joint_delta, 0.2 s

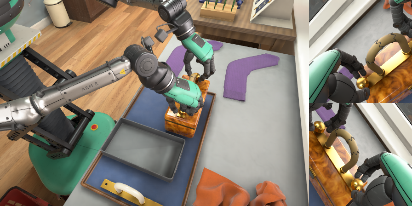R joints 67 19 -65 73 42 -61 29, 635 -16 849, 0 1 -100, 93 36 0, 24, tips 15 29 124, 24 67 125, 6 67 125, -10 41 58, -22 41 52. L joints 57 27 -47 77 37 -65 22, 651 137 848, 0 1 -100, -97 22 0, 25, tips 15 -27 124, 23 -66 125, 6 -68 125, -10 -41 58, -22 -41 52. Torso joints 245. Camera 662 -340 1270, -20 60 -78, 96 29 -3

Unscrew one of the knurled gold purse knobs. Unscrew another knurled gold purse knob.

R503437489486333354821506t500497500i500502500m500501500r500500504l500500502 L533505511409742534103505t500502500i500498500m501500500r500500504l501502505
